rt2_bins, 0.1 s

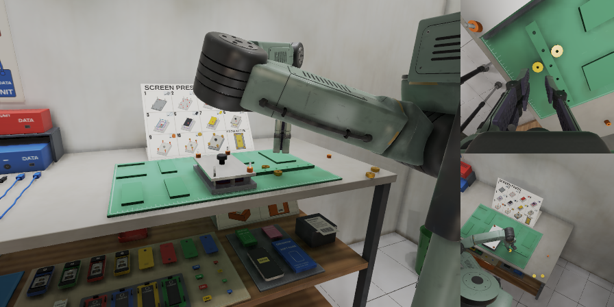R 582 76 102, -1 1 -100, 88 -47 -1, 26. Base. Camera -40 462 284, 90 -33 -28, -34 -94 1

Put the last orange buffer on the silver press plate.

0 135 110 125 128 128 111 199 128 128 128
